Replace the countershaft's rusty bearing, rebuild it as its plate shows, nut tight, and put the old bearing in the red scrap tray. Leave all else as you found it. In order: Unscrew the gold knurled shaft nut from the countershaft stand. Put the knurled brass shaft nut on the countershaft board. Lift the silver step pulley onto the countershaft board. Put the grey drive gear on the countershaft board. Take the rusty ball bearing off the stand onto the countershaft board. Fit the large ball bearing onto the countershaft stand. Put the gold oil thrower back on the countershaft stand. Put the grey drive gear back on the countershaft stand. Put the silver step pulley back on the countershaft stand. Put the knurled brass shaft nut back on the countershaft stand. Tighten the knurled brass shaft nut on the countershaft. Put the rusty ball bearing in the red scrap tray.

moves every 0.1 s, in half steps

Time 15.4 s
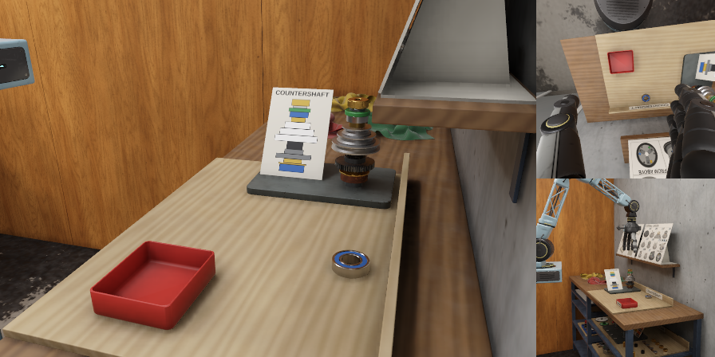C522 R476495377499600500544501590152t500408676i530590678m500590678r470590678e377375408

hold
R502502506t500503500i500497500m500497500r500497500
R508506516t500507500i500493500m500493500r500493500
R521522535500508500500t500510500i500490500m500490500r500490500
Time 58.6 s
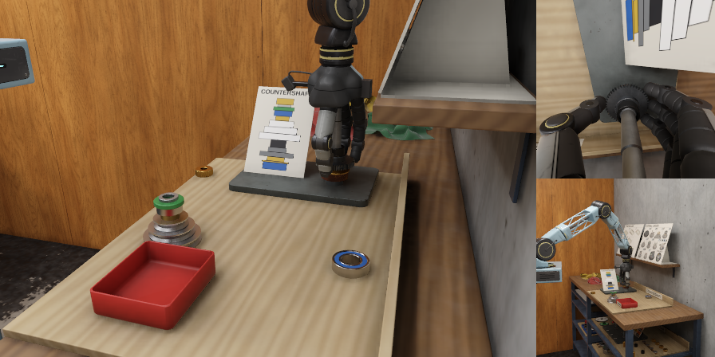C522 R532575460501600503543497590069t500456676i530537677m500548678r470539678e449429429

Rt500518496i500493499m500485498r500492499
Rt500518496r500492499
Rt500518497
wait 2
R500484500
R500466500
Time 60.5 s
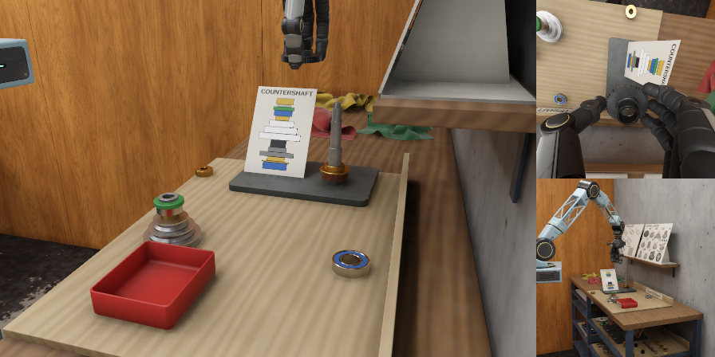C522 R513528467501600503522497597069t500456676i530536677m500548678r470538678e423398426

R405542536500470500500
R410550535501470502500
R414558534500472503500
R417562534498472501500
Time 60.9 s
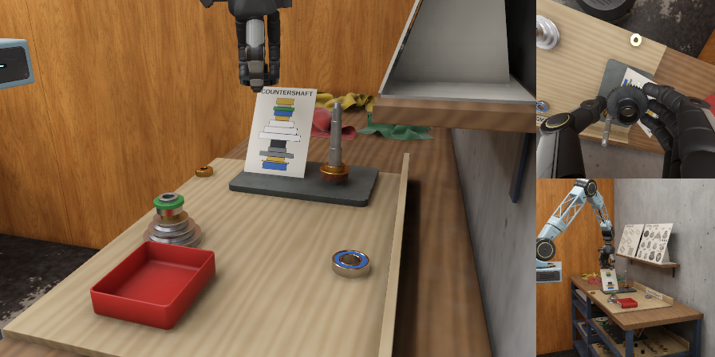C522 R494540475500600503500497600069t500456676i530536677m500548678r470538678e419394427

R420566535500472500500
R426570532501472502500
R433576529501470502500
R439582527500472500500
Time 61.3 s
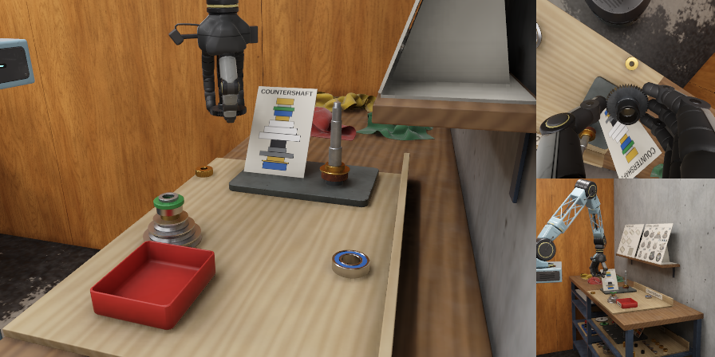C522 R478556482499600503478497598069t500456676i530536677m500548678r470539678e422397431

R451584522500478500500
R466578515500484500500
R482558507500490500500
R491534502
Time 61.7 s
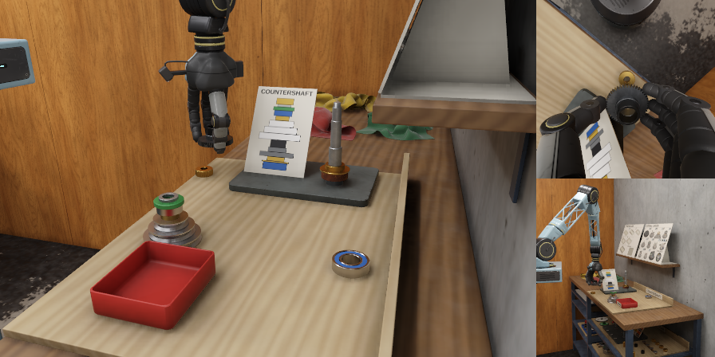C522 R472572484499600503468497595068t500456676i530536677m500548678r470539678e429404437

R496516501
R499508498
hold
hold
hold
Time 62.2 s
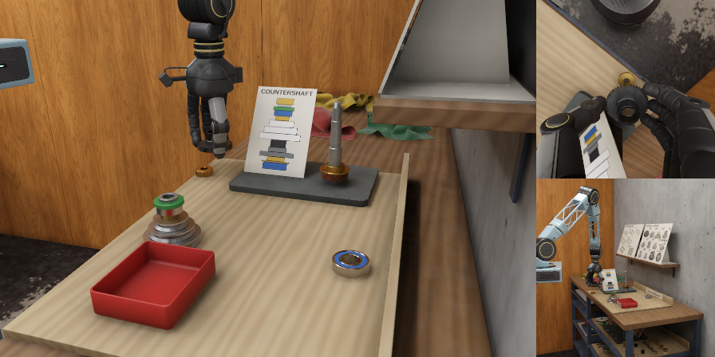C522 R471574485499600503468497595068t500456676i530536677m500548678r470539678e431406439

hold
R489508496
R481520492
R474532490
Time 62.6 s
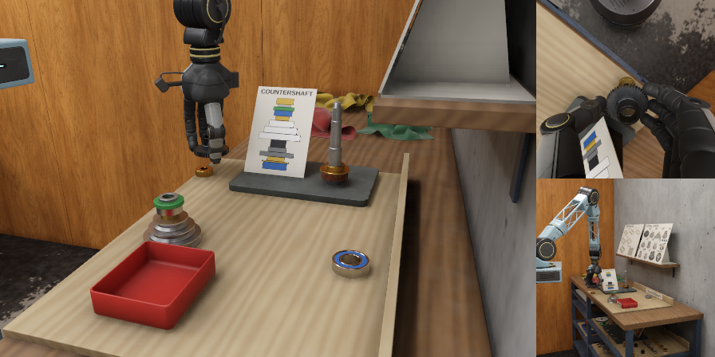C522 R469577483499600503468497595068t500456676i530536677m500548678r470539678e431407439

R474540490
R481536492
R492524496
R497512500
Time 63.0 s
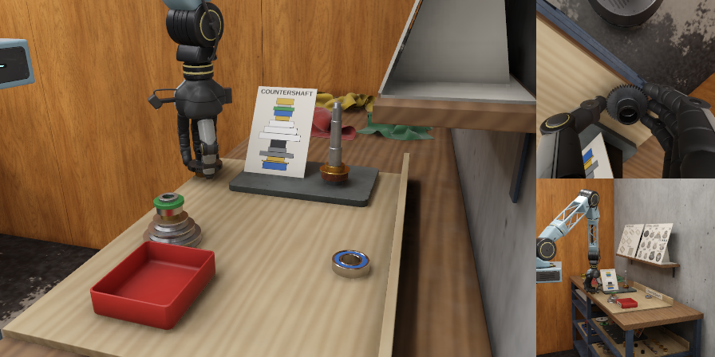C522 R466584482499600503468497595068t500456676i530536677m500548678r470539678e434410443

R497506500
hold
hold
Rt500490500i500509500m500508500r500509500
R500500500t500482500i500511501m500511500r500511501
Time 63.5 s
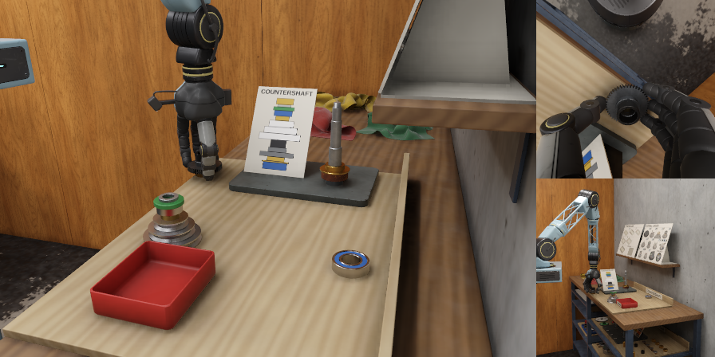C522 R466585482499600503468497595069t500456676i530536677m500548678r470539678e434411444

Rt500481500i500511501m500511500r500511501
R500502500i500511501m500505500r500511501
Rt500498500i500511500m500499500r500508499
Rt500503500i500511500m500496500r500504499
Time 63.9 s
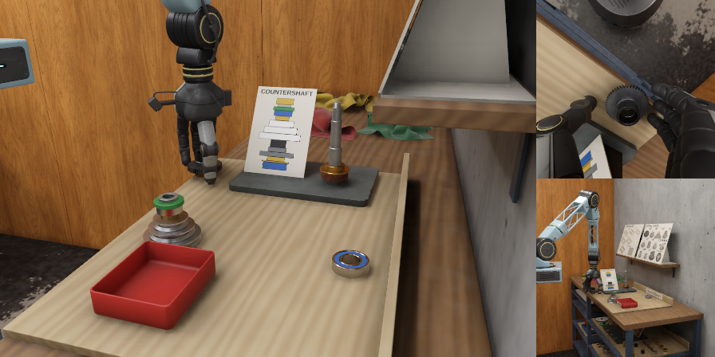C522 R466585482499600503468497595096t500438676i530552678m500558678r470554679e434411444

Rt500505500i500511499
Ri500511499
Ri500511499
Ri500511498
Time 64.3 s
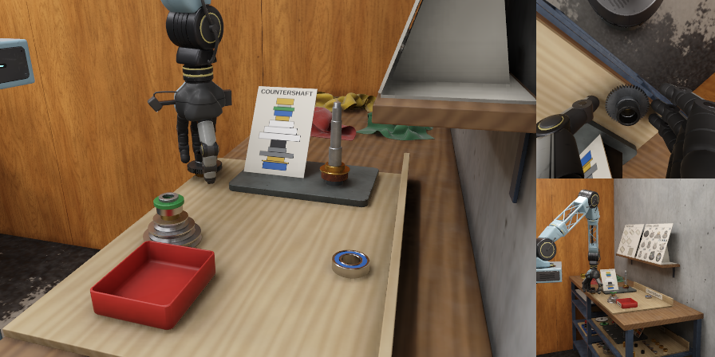C522 R466585482499600503468497595089t500443676i530565677m500555678r470555678e434411444

Ri500511498
Ri500511498
R499498498i500511497
R499486498i500511497
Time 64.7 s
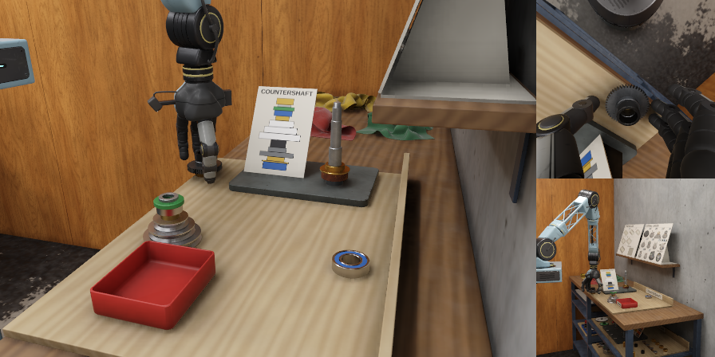C522 R466585482499600503468497595088t500443676i530579675m500555678r470555678e434411444

R500474500i500511497
R500472500i500510497
R500478500i500508497
R500484500i500506498
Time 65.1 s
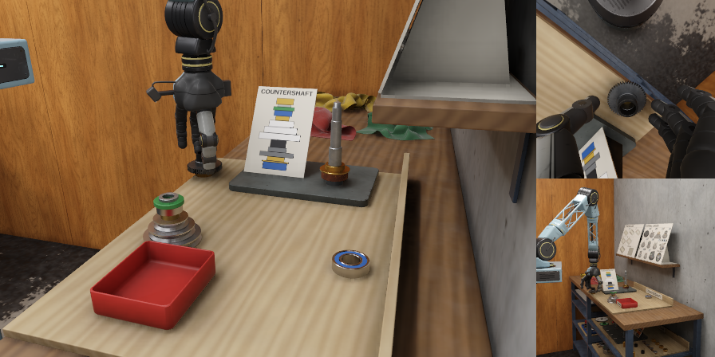C522 R466580482499600503468497595088t500444676i530591671m500555678r470555678e432407441

R500490500501500502500i500505499
hold
Ri500503499
Ri500504499
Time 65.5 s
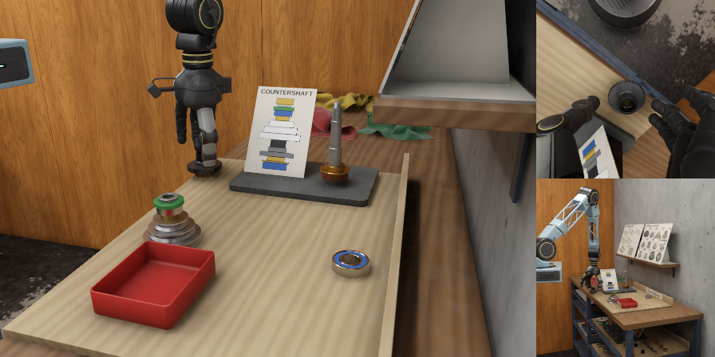C522 R466578482498600503468496595088t500444676i530596670m500555678r470555678e431407440

hold
R499500498t500508500i500503499m500490500r500490500
Rt500513500i500503499
Ri500503499m500491500r500491500
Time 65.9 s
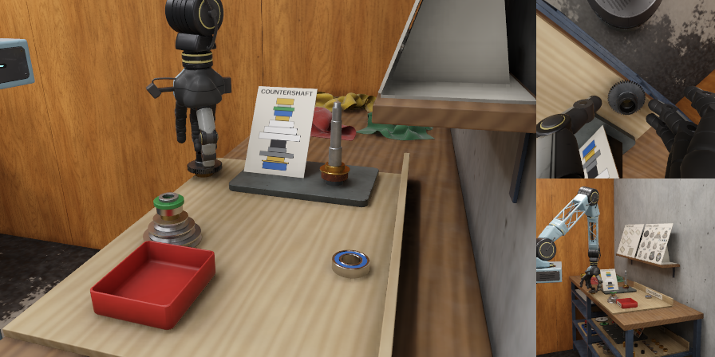C522 R466578482498600503468496595075t500449676i530600669m500548678r470548678e431407440

Rm500495500r500495500
Ri500503499r500497500
Rm500498500
Rt500499500i500503499
Rt500499500i500503499
hold
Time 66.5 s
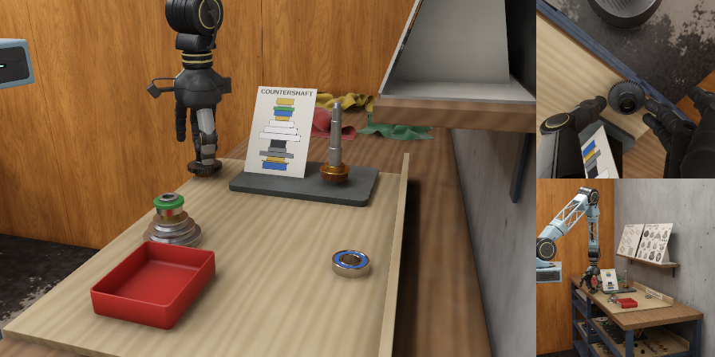C522 R466578482498600503468496595065t500455676i530606667m500543678r470543678e431407440

Ri500503499
hold
Ri500503499
Ri500503499
R500496500i500503499
R500482500i500503498
R503466497502498499500i500504498
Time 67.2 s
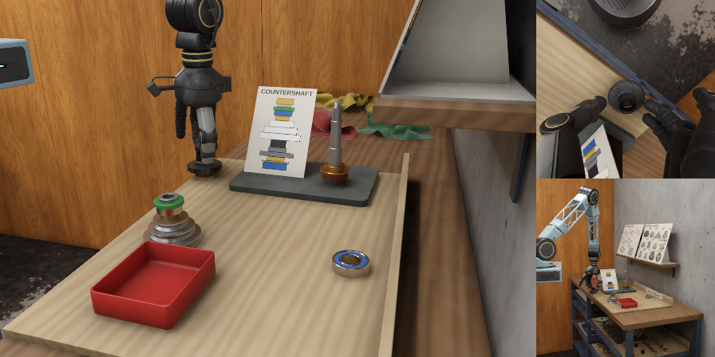C522 R466577482498600503468496595064t500455676i530612665m500543678r470543678e430406439

R523454481500494497500
R545450463501488494500i500503499
R570458450505480491500i500503498
R584470445507474487500i500504498
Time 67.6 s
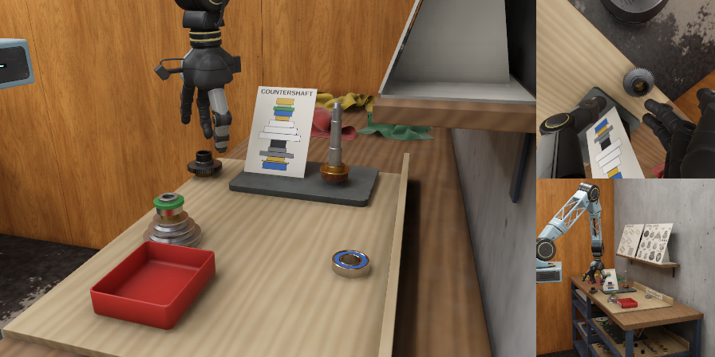C522 R475567476503600505459496591064t500455676i530616663m500543678r470543678e427401428

R594482444509470482500i500504497
R596490447512468480500i500504497
R599494450515468480500i500504497
R601500453516470482500i500503498
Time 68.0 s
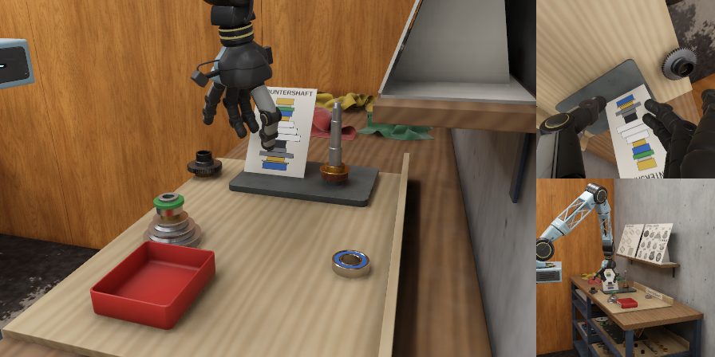C522 R496564465513598515438496578064t500455676i530622659m500543678r470543678e430407409

R601508459516470482500i500503498
R599516466519470482500i500503497e528580392
R594524473519472482500e529588406
R589534479520474484500e532598419
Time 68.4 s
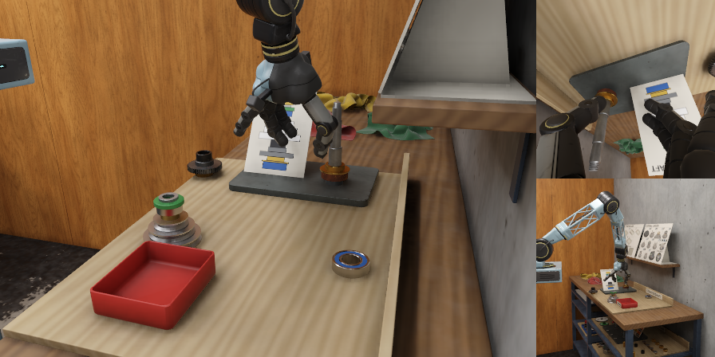C522 R517567457519593531421496562064t500455676i530625656m500543678r470543678e436424386

R575548493517478486500t500501500e537600441
R557564510511486491500i500500501e540594470
R536560519506494495500e536574494
R516544520i500500501
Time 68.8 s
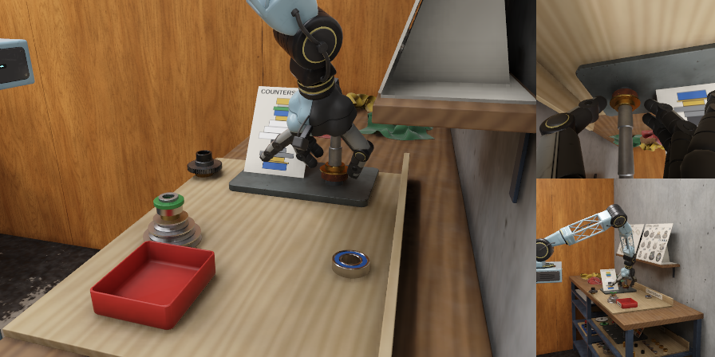C522 R531579458521589542414496551064t500456676i530626655m500543678r470543678e444444377

R504522515
R499512508
Ri500503497
R500502500
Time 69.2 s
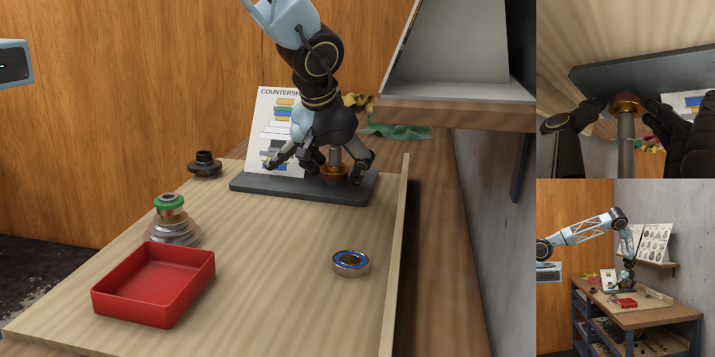C522 R531582460521588542414496552064t500456676i530625657m500543678r470543678e446446379

hold
Ri500502498
hold
R500500503
hold
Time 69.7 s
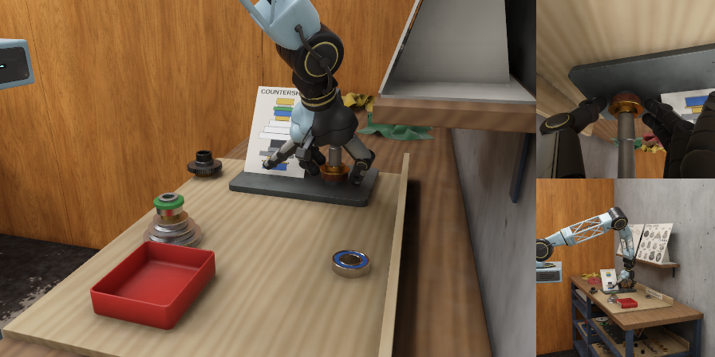C522 R531582460521588542414496552064t500456676i530627654m500543678r470542678e446446379

R500502503
R500502503
R500502503t500501499r500501501
Rt500503498
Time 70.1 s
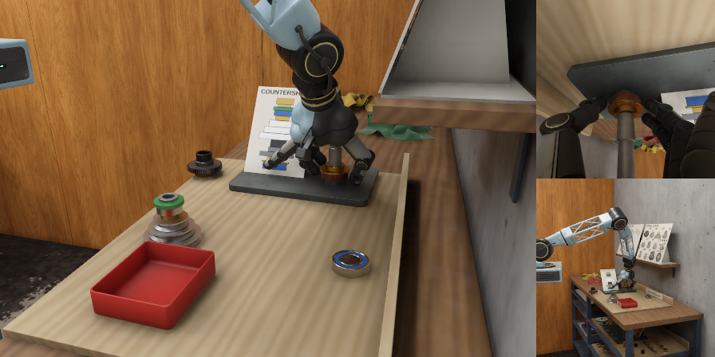C522 R532583460521588542414496552063t500456676i530627654m500543678r470542678e446446379

Rt500504498r500502501
Rt500505498r500503500
Rt500503500m500498500
Rt500510501m500493500r500504498
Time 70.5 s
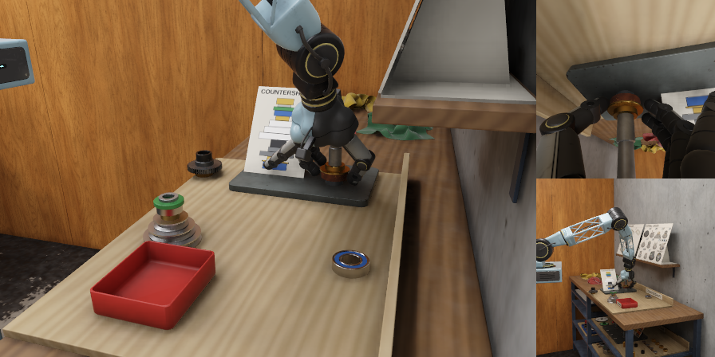C522 R532583460521588542415496552058t500461674i530627654m500542678r470542679e446446379

Rt500509502m500493500r500505498
Rt500508502m500493500
Rt500509501m500493500r500505500
Rt500511500m500493500r500504501
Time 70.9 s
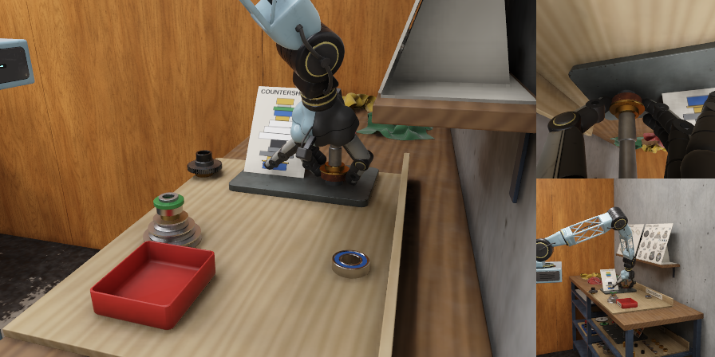C522 R532583460522588542415497552048t500466677i530627654m500537679r470544677e446446379

Rt500514498m500493500r500500501
Rt500517496m500492500r500497502
Rt500518495r500495502
Rt500518495r500497501
Rt500518495r500500499
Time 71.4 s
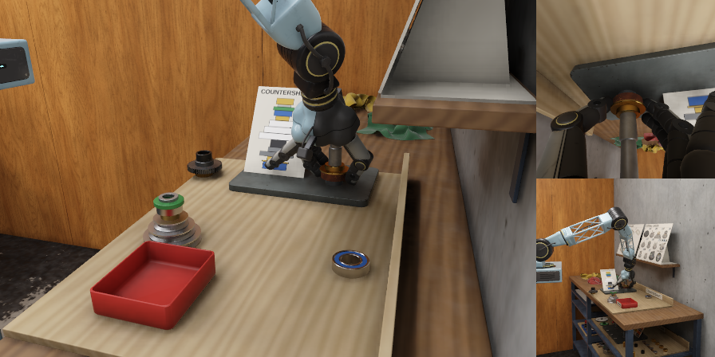C522 R532582460522588542415497552046t500468677i530627654m500538680r470541679e446446379

hold
hold
R497488503
R500470500
R501450502
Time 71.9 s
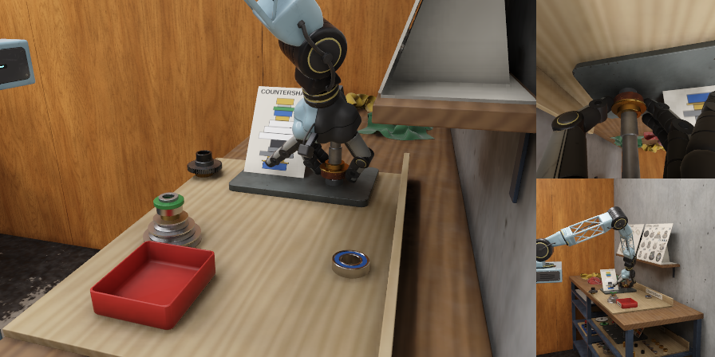C522 R533580459521588542415496552046t500470677i530627654m500540681r470542678e445445379

R498438501
R497434503
R497430505
R495418504
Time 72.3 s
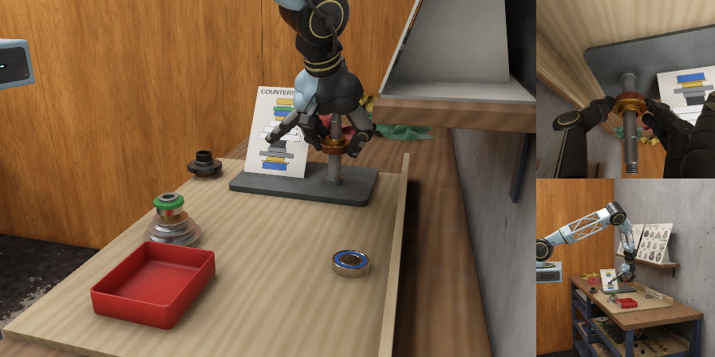C522 R533569459522588541415496552046t500471677i530627654m500540681r470542678e441437378

R497402503
R498392501t500503498
R496394501t500504497
R489412493t500506496
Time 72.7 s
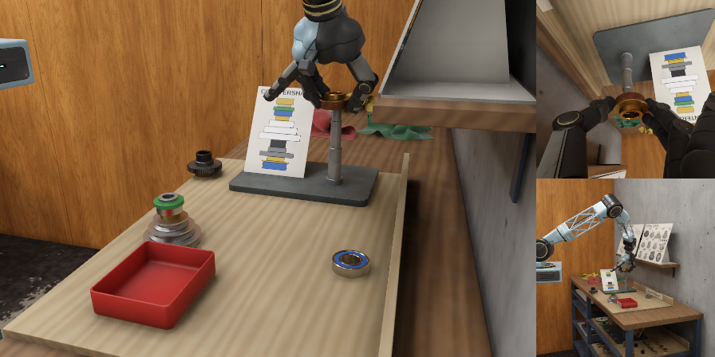C522 R533548460522588541415497552047t500471676i530627654m500542681r470542678e433425377

R478438482501502502500t500509496
R464480465501506502500t500512496
R447520451500508500500t500515496e461474475
R439546444502508499500e465482469
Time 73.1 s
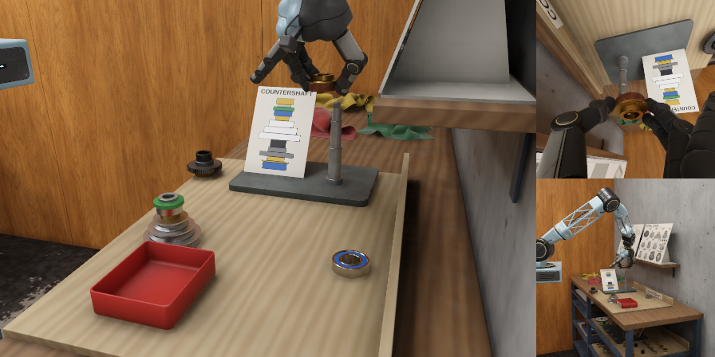C522 R525540453523588541417496555046t500473675i530627654m500542681r470542678e425418374

R438558440500508500500
R439564438501508502500
R441568440501508502500
R443572443500508500500
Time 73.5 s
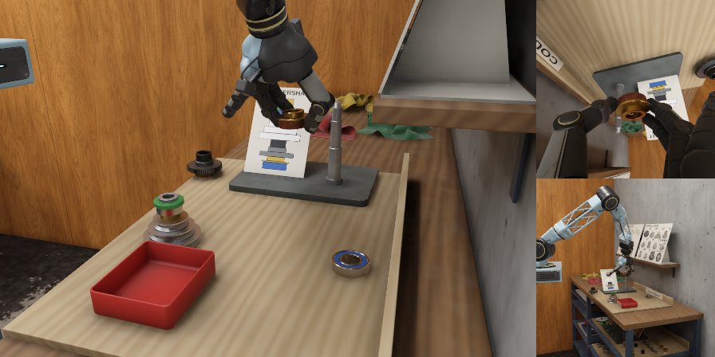C522 R511554440526588540420496560046t500475675i530627654m500545681r470542678e419418366

R447576445498508501500
R454582453498508501500
R460586458500506500500
R470584470500504500500
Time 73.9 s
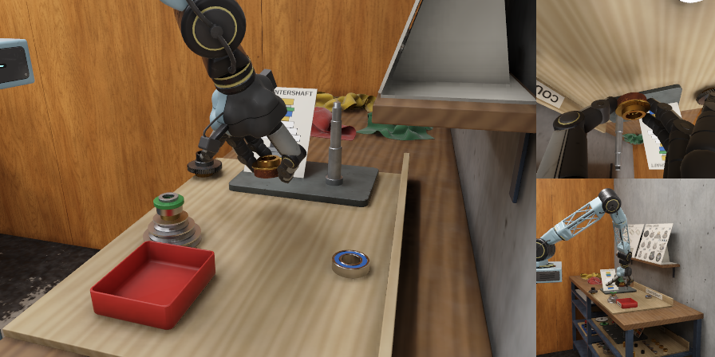C522 R501572429528588538424496565046t500475675i530627654m500545681r470542678e420423361

R482576481
R491556492
R497534497
R499516498
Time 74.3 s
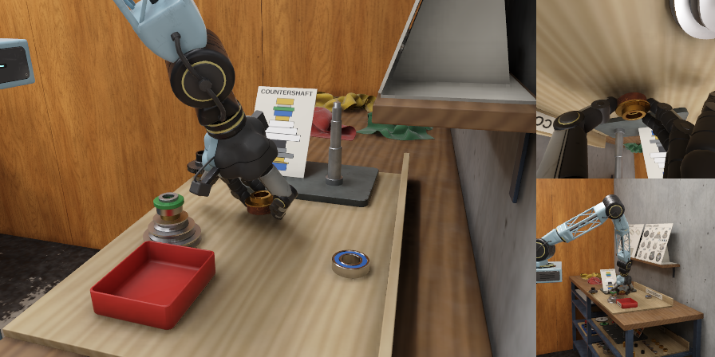C522 R499585427528588538424496565046t500475675i530627654m500545681r470542678e425430360

R500506500
hold
hold
hold
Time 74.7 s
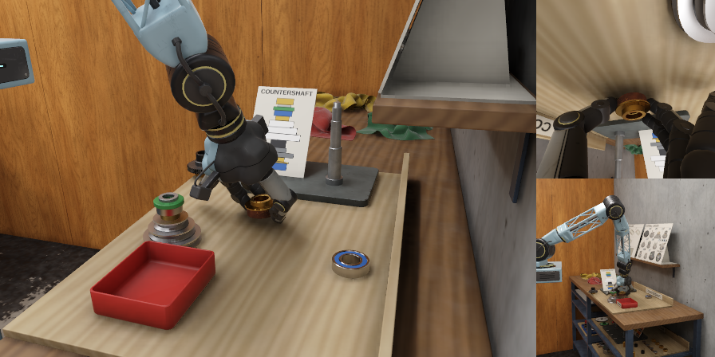C522 R499586427528588538424496565046t500475675i530627654m500545681r470542678e426431360

Rt500487501m500505498r500504500
Rt500486501
Rt500486501
Rt500486500m500505498
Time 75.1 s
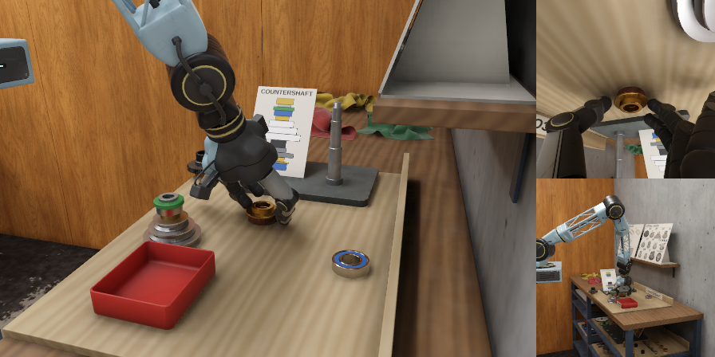C522 R499586427528588538424496565063t500463676i530627654m500549679r470546678e426430360

R500502500t500486499m500499498
Rt500490500m500497499
hold
Rt500499500
Rt500501500
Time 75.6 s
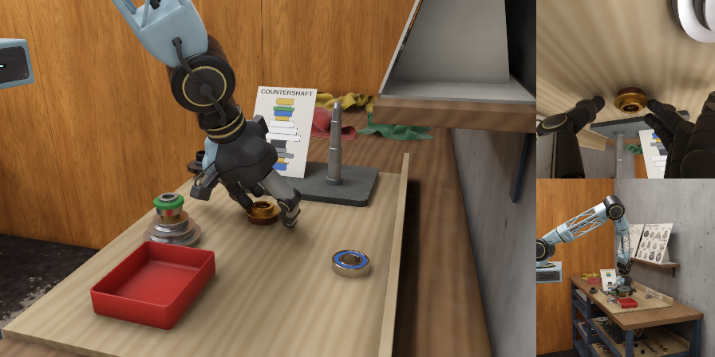C522 R499586427528588538424496565071t500453675i530627654m500547678r470546678e426431360

Rt500502499
Rt500501500m500499500
Rm500498500
R499496498t500501500i500502498m500497500
R496486495m500498500
R493474488500502500500m500499500
R499460470497508503500m500501500
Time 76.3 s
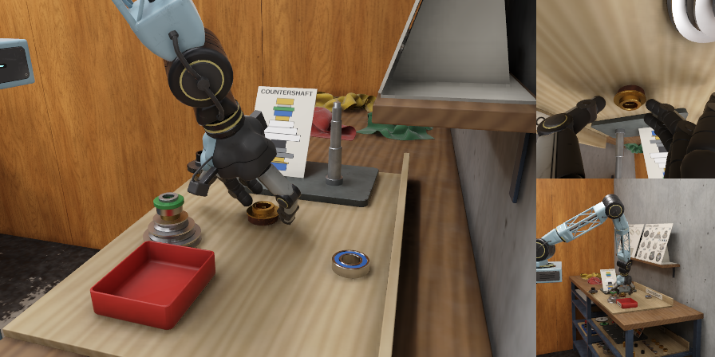C522 R498583426529588538425496566069t500454675i530629653m500546678r470546678e423429360

R509454454495516504500
R527466444494524508500
R543482442490530510500
R556490442490534510500
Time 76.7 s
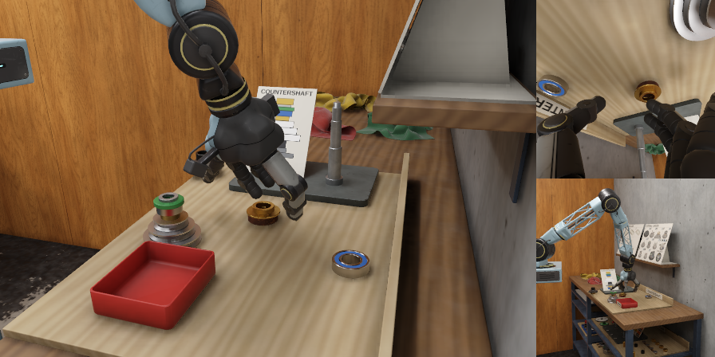C522 R503576414530591528437496578069t500454675i530629652m500546678r470546678e421420365

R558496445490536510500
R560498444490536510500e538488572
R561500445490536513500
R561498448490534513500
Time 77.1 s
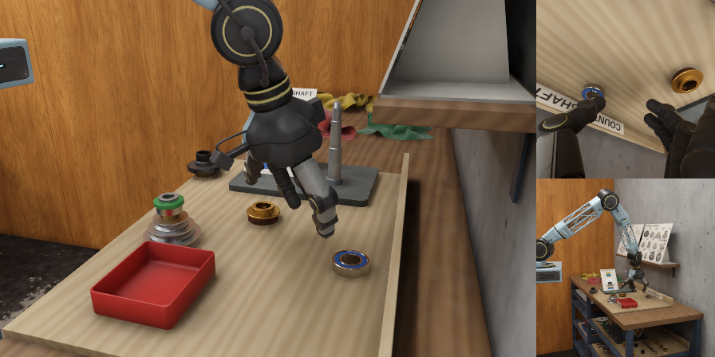C522 R516575401527595515460497592069t500454675i530629652m500546678r470546678e428418377

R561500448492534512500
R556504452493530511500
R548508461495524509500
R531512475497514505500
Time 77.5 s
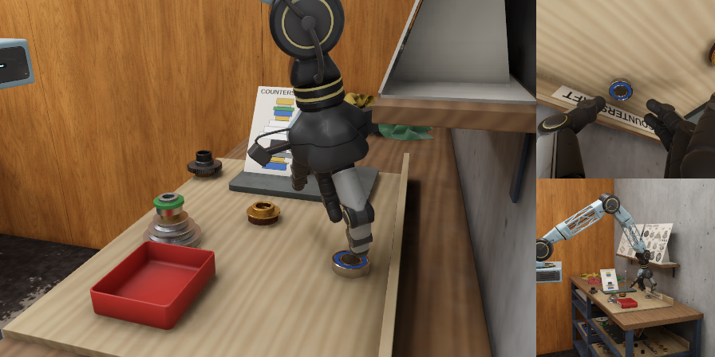C522 R528576391521598506482498598069t500454675i530629652m500546678r470546678e435423385

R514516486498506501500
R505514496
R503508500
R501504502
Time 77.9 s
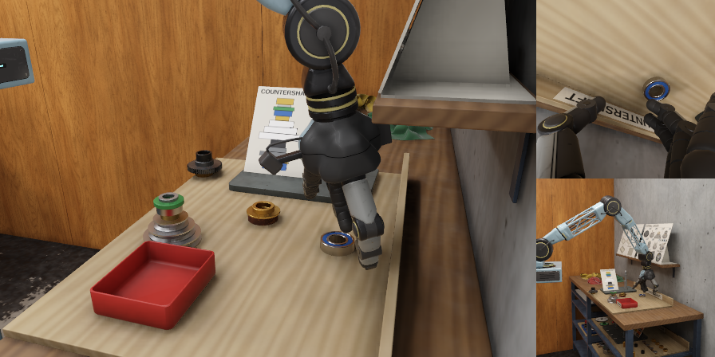C522 R530579389520598505484499599069t500454675i530629652m500546678r470546678e438426385

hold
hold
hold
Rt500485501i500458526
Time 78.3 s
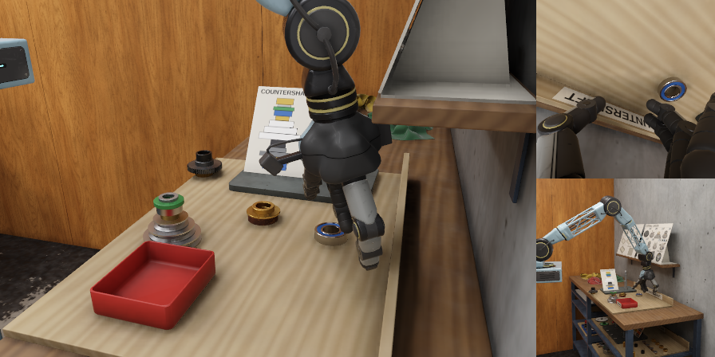C522 R530579389520598504484499599069t500454675i530629652m500546678r470546678e438426385

R498496501t500488501i500454526
R497494503t500494500i500459517
R498492507500500503500t500501500i500480504
R496494511498498504500i500488501
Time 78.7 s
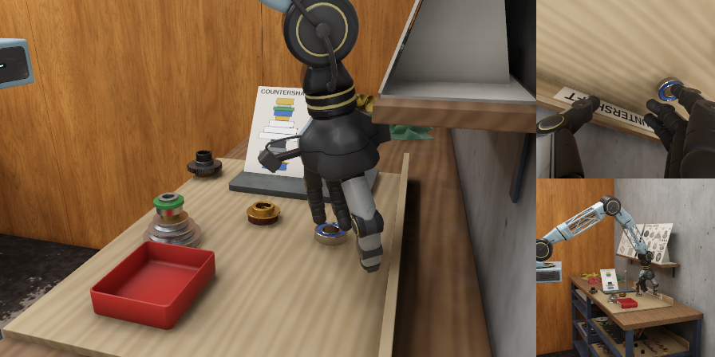C522 R530578389520598504484499599079t500444676i530583678m500546678r470546678e438425386

R495496517498498504500t500503500i500490500
R492498519499498506500t500505500i500489500
R492498522499496508500t500504500i500489500
R495498525498494510500t500504500i500489500
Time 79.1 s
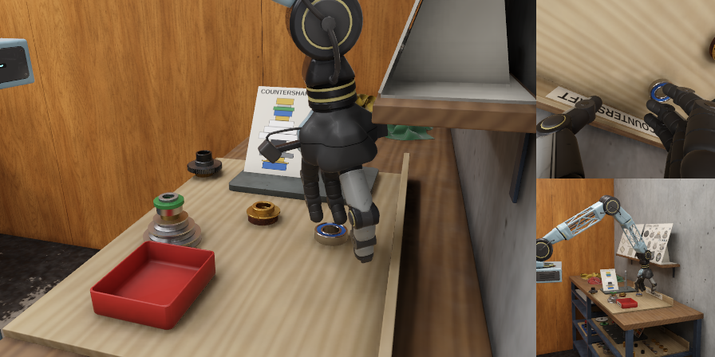C522 R528577393515599504482499598075t500448676i530568678m500546678r470546678e438425389

R494498528498494510500t500503500i500489500
R490498526499496508500i500489500
R491498523499496508500i500489500
R495498519499496508500i500489500
